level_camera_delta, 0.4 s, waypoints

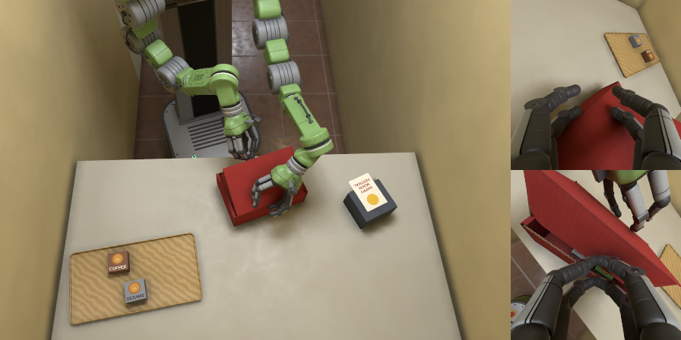R 27 1162 609, 28 78 -56, -53 -36 -77, 0, tips 19 -4 145, 18 6 146, -18 2 145, -18 -7 146. L 83 1174 451, -54 69 -48, -84 -46 28, 45, tips 18 31 146, 18 -30 146, -18 -31 147, -18 31 146. Base. Camera 1288, 4 90 43, 100 -5 0

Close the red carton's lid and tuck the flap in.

R498521505502500501500t500498499i500497498m500499499r500502498 L497504505492511492500t500500500i500500500m500501500r500500500 B500500500
